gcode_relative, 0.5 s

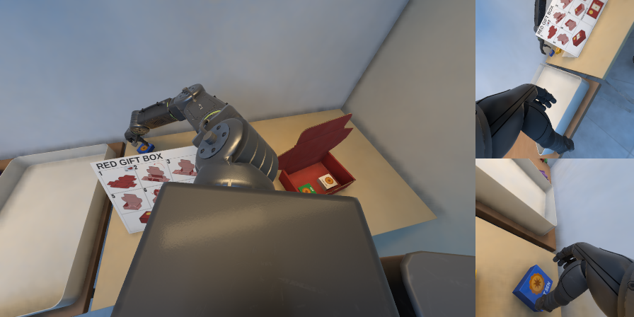R 578 -545 846, 4 -15 -99, 98 -18 7, 67, tips 13 -1 105, 18 79 105, 4 79 105, -11 80 102, -23 80 90. L 602 200 1011, 24 2 -97, -6 100 1, 67, tips 13 1 104, 18 -79 105, 3 -79 105, -11 -80 102, -23 -79 90. Base. Head -85 55. Camera 61 -73 1452, 5 -57 -82, -100 -9 0

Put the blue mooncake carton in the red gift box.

T1 G91 G1 X-3.6 Y3.1 Z-43.8 A0.1 B-0.5 C-0.7 S67.3
T2 G91 G1 X0.0 Y0.0 Z0.0 A0.0 B0.0 C0.0 S67.8
